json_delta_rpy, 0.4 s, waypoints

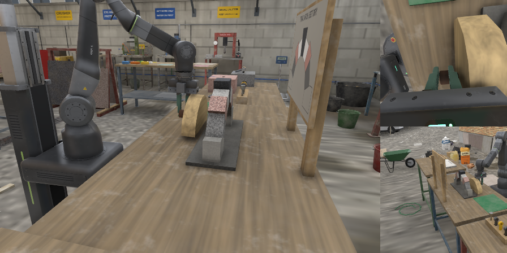R 439 122 69, -2 0 -100, 100 -5 -2, 20. Base. Camera 654 -828 333, -18 93 -32, 98 19 1

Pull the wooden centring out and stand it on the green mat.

{"arm": {"position": {"x": 4.7, "y": 166.2, "z": 2.2}, "rotation": {"roll": 0.3, "pitch": -0.9, "yaw": 0.0}, "grip": 0.00}, "base": {"forward": -0.2, "left": 0.0, "turn_left": 0.0}}
